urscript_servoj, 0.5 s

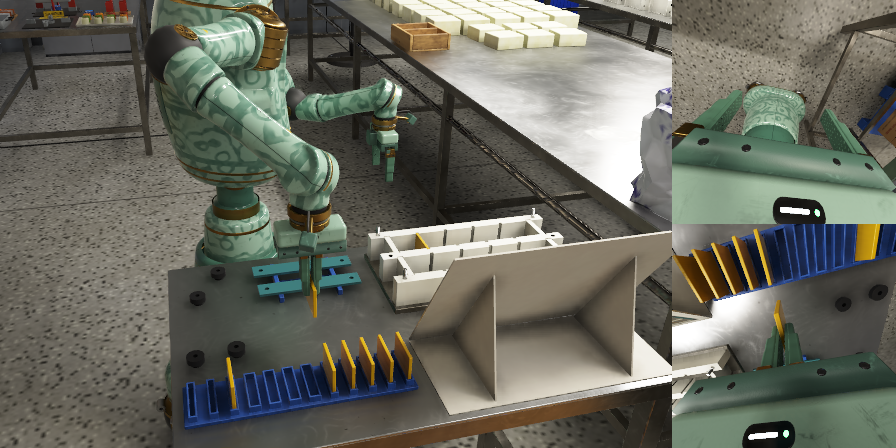R joints 79 128 -108 96 -101 68 34, 66 -677 943, 0 -1 -100, -100 -1 0, 5. L joints 28 -6 -38 87 62 -139 93, 411 13 836, 0 0 -100, 0 -100 0, 110. Torso joints 378. Base. Camera -110 -1563 1545, 21 86 -47, 97 -24 1
servoj([1.3716, 2.2420, -1.8830, 1.6707, -1.7602, 1.1939, 0.6010]) # right
rq_move(244) # right
servoj([0.4832, -0.1063, -0.6549, 1.5163, 1.0898, -2.4220, 1.6249]) # left
rq_move(0) # left
set_torso([0.378])
set_base([0.000, 0.000, 0.0000])

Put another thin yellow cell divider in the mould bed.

servoj([1.3606, 2.0047, -1.7649, 1.8329, -1.9267, 1.2780, 1.0266]) # right
rq_move(255) # right
servoj([0.4832, -0.1037, -0.6581, 1.5119, 1.0861, -2.4106, 1.6197]) # left
set_torso([0.379])
set_base([0.000, 0.000, 0.0001])
